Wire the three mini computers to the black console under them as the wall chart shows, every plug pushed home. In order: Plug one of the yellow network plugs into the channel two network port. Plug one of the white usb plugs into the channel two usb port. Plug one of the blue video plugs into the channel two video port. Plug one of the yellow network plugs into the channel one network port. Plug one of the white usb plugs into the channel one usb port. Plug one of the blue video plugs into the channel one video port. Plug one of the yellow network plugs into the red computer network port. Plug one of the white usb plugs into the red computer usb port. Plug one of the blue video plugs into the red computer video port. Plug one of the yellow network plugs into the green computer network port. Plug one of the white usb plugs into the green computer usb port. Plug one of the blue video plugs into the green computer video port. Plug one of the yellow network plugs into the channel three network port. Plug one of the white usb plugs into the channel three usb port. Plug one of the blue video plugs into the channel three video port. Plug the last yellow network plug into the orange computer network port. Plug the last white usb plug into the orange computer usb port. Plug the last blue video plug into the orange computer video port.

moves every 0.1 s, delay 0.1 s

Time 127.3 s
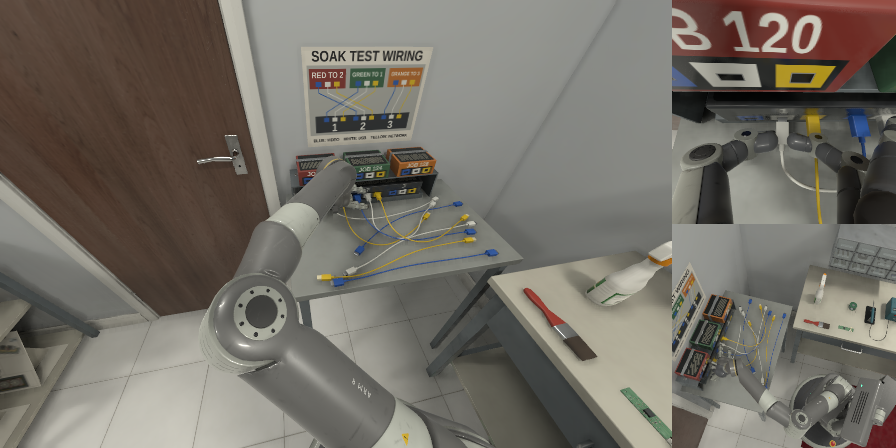C542 R500626424495578563599496512010t500481657i530626655m500514660r470625657e479569281 E517541

R500500502
R500500503
R500501505
R499501507
R499502508
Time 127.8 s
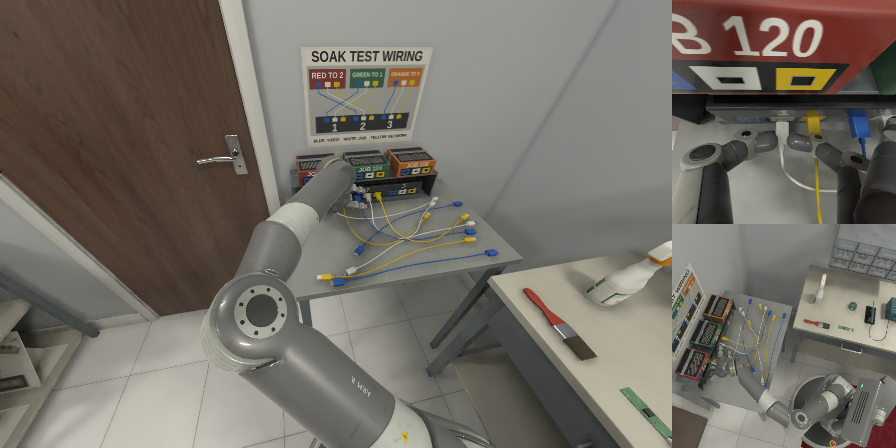C542 R500626425496578563599496512010t500481657i530626655m500514659r470625657e479570282 E517541

R500502507
R500502504
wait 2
Rt500496501i500498501m500509501r500499500
R500501503t500495501m500510501
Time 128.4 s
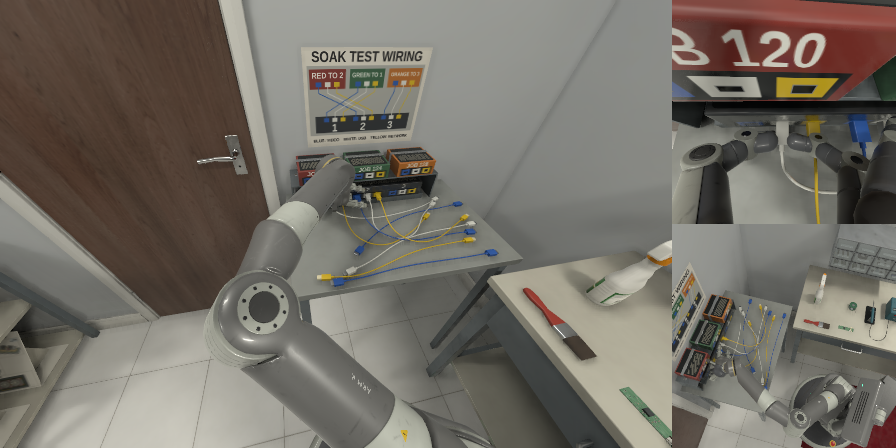C542 R500626426496578563599496512010t500481657i530626655m500514659r470625656e480570283 E517541

R501501501t500494501i500499500m500511501r500500499
R501500498i500502498m500510502r500504496
R501500497t500499500i500502498m500508502
Rt500501500r500506494
